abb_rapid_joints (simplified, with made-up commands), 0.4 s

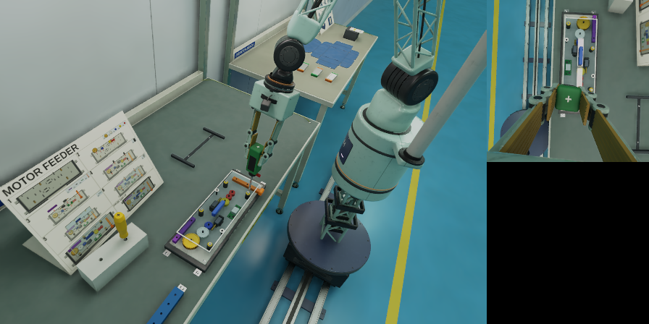R joints -31 28 132 33 12 -64, 525 347 1046, 9 19 -98, 90 -44 0, 41. Torso joints 219. Base. Camera 538 1105 1705, 2 -73 -68, -98 -15 13
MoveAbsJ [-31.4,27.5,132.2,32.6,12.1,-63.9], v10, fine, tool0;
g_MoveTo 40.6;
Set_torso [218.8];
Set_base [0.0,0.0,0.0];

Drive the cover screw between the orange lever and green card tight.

MoveAbsJ [-31.2,28.2,132.7,38.3,11.0,-69.9], v60, fine, tool0;
g_MoveTo 30.3;
Set_base [0.0,0.1,0.0];
